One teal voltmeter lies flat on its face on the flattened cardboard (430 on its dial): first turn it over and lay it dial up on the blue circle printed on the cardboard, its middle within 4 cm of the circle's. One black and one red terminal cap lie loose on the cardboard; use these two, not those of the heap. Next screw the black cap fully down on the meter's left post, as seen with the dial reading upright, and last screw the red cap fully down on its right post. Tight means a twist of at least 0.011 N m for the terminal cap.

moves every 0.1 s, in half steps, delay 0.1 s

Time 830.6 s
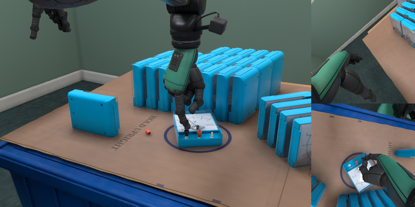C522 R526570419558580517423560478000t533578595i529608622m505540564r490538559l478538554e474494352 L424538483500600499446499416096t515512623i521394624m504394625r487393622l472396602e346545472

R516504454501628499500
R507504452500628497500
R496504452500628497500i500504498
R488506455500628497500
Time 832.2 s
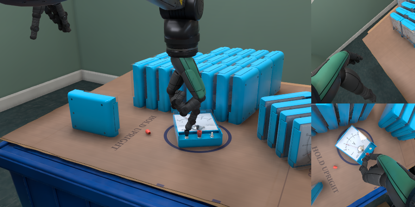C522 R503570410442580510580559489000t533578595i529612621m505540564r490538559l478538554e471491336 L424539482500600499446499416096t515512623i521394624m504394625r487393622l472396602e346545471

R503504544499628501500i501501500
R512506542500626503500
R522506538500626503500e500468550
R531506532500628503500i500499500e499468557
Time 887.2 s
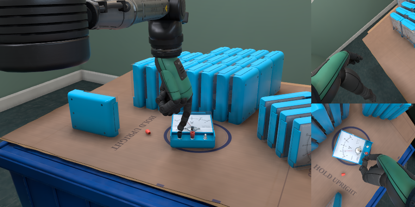C522 R499571413446581523575559470000t533578595i528608622m505540564r490538559l478538554e472508331 L424539483500600499446499416096t515512623i521394624m504394625r487393622l472396602e346545472

Ri497502499
R499504499
hold
R498500496
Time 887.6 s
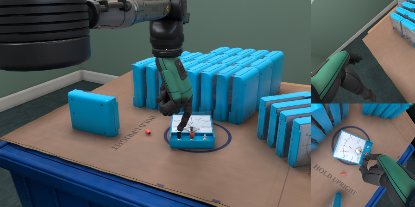C522 R499571413445580523575559470000t533578595i528609622m505540564r490538559l478538554e472508331 L424538483500600499446499416096t515512623i521394624m504394625r487393622l472396602e346545472

R498498496i499503499
R500494497
R500490500
Ri501500500
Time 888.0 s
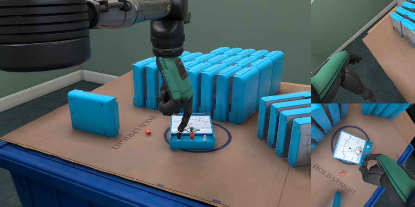C522 R499569413444580523574560469000t533578595i527611621m505540564r490538559l478538554e472508331 L424539483500600499446499416096t515512623i521394624m504394625r487393622l472396602e346545472

R500496500i502499501
hold
hold
R494504492i500499500
R490508485
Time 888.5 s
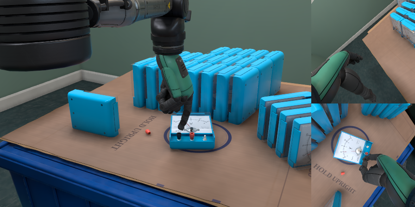C522 R499569413444580523574560469000t533578595i529610622m505540564r490538559l478538554e472508331 L424538483500600499446499416096t515512623i521394624m504394625r487393622l472396602e346544472

R491510486
R494508494501498499500
R497510500
R497512500499502501500
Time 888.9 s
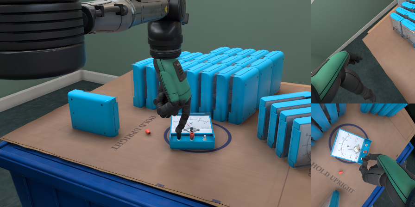C522 R497571411445580523575559470000t533578595i528609622m505540564r490538559l478538554e471509329 L424538482500600499446499416096t515512623i521394624m504394625r487393622l472396602e346544472

R499510507500520503500
R499510513500538503500
R500510517500548503500i501502499
R502510518500548503500e505502513
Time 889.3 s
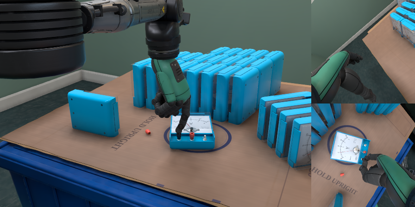C522 R498571413451581532569559458000t533578595i528609622m505540564r490538559l478538554e471509330 L424539482500600499446499416096t515512623i521394624m504394625r487393622l472396602e346545472

R502510518502548504500i501502499e503504514
R505510518502550504500
R506510517503550506500
R507510515503550506500
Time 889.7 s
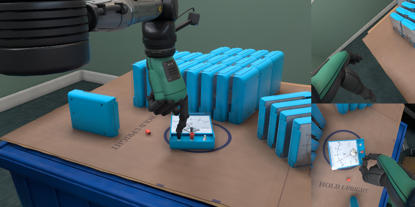C522 R500571417465581547551558437000t533578595i529610621m505540564r490538559l478538554e472509332 L424538482500600499446499416096t515512623i521394624m504394625r487393622l472396602e346545472

R510510515503550506500
R510510515502550504500i500500501
R512510514503548503500i499500501
R512510511503546503500
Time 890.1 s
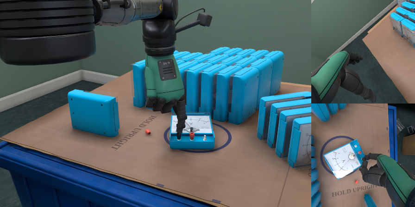C522 R503571420486581557523558422000t533578595i530611621m505540564r490538559l478538554e473507335 L424538482500600499446499416096t515512623i521394624m504394625r487393622l472396602e346545472

R509510508504530504500
Ri498501500
hold
Ri497500500
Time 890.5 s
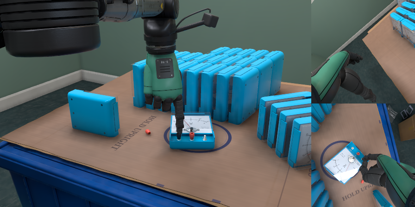C522 R505571421493581558512559420000t533578595i530611621m505540564r490538559l478538554e474507337 L424538482500600499446499416096t515512623i521394624m504394625r487393622l472396602e346545472

hold
R497508500
R499504499
R499500499
R497494500i497501499
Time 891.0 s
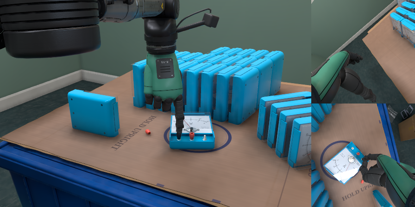C522 R505571421492581558512559420000t533578595i529610622m505540564r490538559l478538554e474507336 L424539483500600499446499416096t515512623i521394624m504394625r487393622l472396602e346545472

R497478500
R500458500i500500499
R500442500i501499500
R500440500i502499501
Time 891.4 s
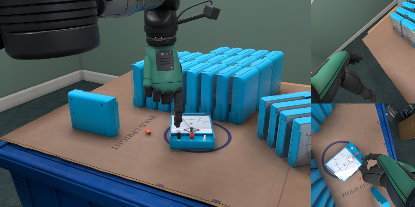C522 R504563421492580560511560421000t533578595i527610621m505540564r490538559l478538554e473506335 L424538483500600499446499416096t515512623i521394624m504394625r487393622l472396602e346545472

R500460500
hold
R500498500
hold
hold
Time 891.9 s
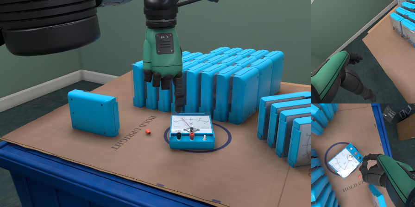C522 R504558421492580560511560421000t533578595i529610622m505540564r490538559l478538554e473505335 L424538483500600499446499416096t515512623i521394624m504394625r487393622l472396602e346545472

Rt499494508i498500501
Rt496474522i493498501m500501503r500500501l500500501
Rt491438531i492496502m501502507r500501503l501500502
Rt487431522i491496501m501501507r500500503
Rt487444507i493498501m501501505r500502505l501501504
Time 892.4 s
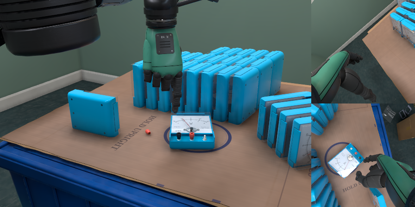C522 R504558421492580560511560421036t525524627i520607623m506541570r490538561l479538556e473505335 L424539483500600499446499416096t515512623i521394624m504394625r487393622l472396602e346545472

Rt490467497m500502504
Rt495482496r500501503
Rt498490497i499499500
R499500501499496499500t499503500i499497501r500500501
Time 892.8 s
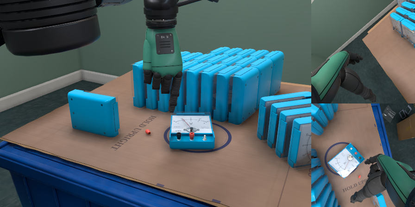C522 R504558421492580560511560421070t516490623i516606624m506543574r490540565l479539559e473505335 L424539483500600499446499416096t515512623i521394624m504394625r487393622l472396602e346545472

R496502504495472487500t499511501i499492502
R490504510489446476500t500516501i500487502e500502506
R488506513487432471500t500512500i500486501e500504506
R488510513487428471500t500511500i500489500e499506501
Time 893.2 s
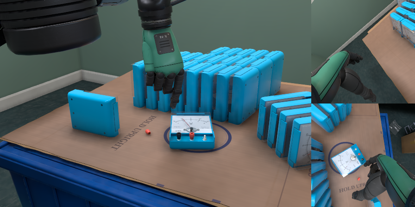C522 R502560423484586549549550429046t515506624i515590626m506543574r490540566l479539559e473505336 L424539483500600499446499416096t515512623i521394624m504394625r487393622l472396602e346545472

R488514513487428471500t500512500i500491500
R485518510487428471500t500515500i500490500
R483524512485428472500i500490500
R483526512485428472500t500509500i500490500
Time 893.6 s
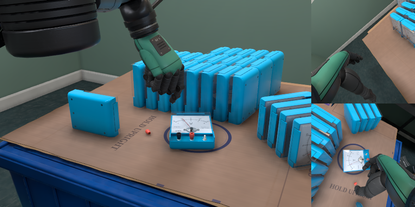C522 R500563424482593533584532456027t515520625i515579626m506543574r490540566l479539559e473506335 L424539482500600499446499416096t515512623i521394624m504394625r487393622l472396602e346545472

R482532510484428474500t500508500i500488500
R480536509485428475500t500500499i500496499
R479542508485428475500t501506498i501491498m500500498r500501498l500501499
R478548506482428475500t500503500i500495500m500500501r500501501l500500501
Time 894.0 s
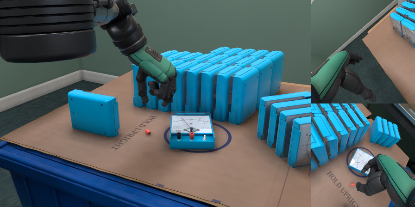C522 R496571426487598514599512503016t515526624i515569625m506544574r490540565l479539559e473508333 L424539483500600499446499416096t515512623i521394624m504394625r487393622l472396602e346545472

R479554505482428475500t500502500i500496500m500500499r500501500l500501500
R479554505484434476500t500504499i500495499m500500497r500500498l500501498
R484536502491458486500t500498500i499500500m500500501r500500501l501500500
R493514499497482494500t500502500i500497500m500500501r500500501
